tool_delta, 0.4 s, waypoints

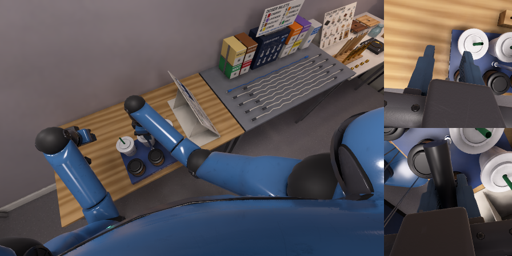R -209 713 372, 0 100 -2, -3 2 100, 24. L -424 610 295, -20 88 44, 91 0 41, 36. Base. Head -14 60. Camera 950, 0 87 50, 100 0 0

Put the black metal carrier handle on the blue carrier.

R500500500500500500544 L500500500 B500500500
